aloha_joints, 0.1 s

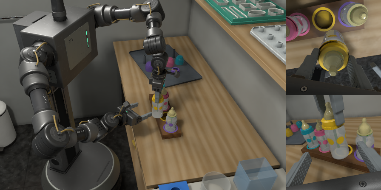R joints 66 48 -110 118 20 -8 -121, 492 -71 962, 44 87 -20, 89 -45 0, 88. L joints 106 -2 -112 81 -70 19 0, 543 14 996, 0 0 -100, 12 -99 0, 52. Torso joints 762. Base. Camera 854 -1061 1855, -27 75 -61, 94 35 1
[1.857, -0.028, -1.959, 1.421, -1.220, 0.339, 0.007, 0.48, 1.143, 0.842, -1.927, 2.066, 0.344, -0.131, -2.114, 0.80, 0.762, 0.000, 0.000, 0.000]

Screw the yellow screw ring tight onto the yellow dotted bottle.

[1.867, -0.054, -1.934, 1.437, -1.233, 0.342, 0.555, 0.40, 1.142, 0.841, -1.927, 2.063, 0.345, -0.130, -2.115, 0.80, 0.762, 0.000, 0.000, 0.000]
